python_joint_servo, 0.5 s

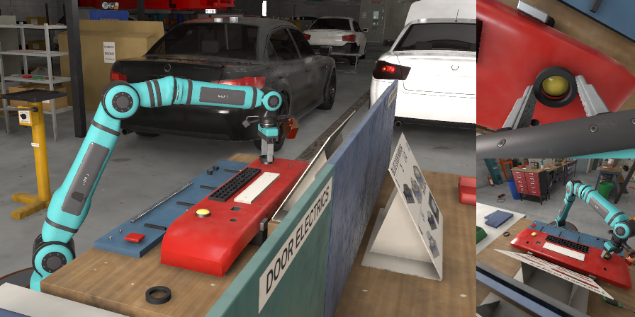R joints -47 21 76 0 83 5, 615 586 91, 0 0 -100, -67 74 0, 57. Camera 1330 -1112 619, -43 86 -28, 89 45 2
arm.servo_j([-0.813, 0.361, 1.330, -0.001, 1.443, 0.080])
arm.gripper.move(0.057)

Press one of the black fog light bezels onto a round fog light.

arm.servo_j([-0.813, 0.367, 1.365, -0.001, 1.406, -0.073])
arm.gripper.move(0.047)
